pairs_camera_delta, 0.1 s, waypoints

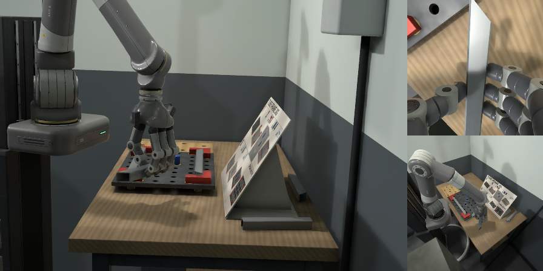R -143 80 1459, -3 98 20, 81 14 -58, 19, tips 0 -22 175, 30 21 178, 0 20 178, -30 20 178. Base. Camera 483, 4 -98 -21

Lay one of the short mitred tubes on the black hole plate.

position x=+5 y=-5 z=+21 rotation rx=+0.6 ry=-19.8 rz=-4.2 grip=-15 thumb thumb_x=+0 thumb_y=+20 thumb_z=-8 index index_x=+0 index_y=-11 index_z=-4 middle middle_x=+0 middle_y=-12 middle_z=-4 ring ring_x=+0 ring_y=-12 ring_z=-4 | base forward=+0 left=+0 turn_left=+0.0
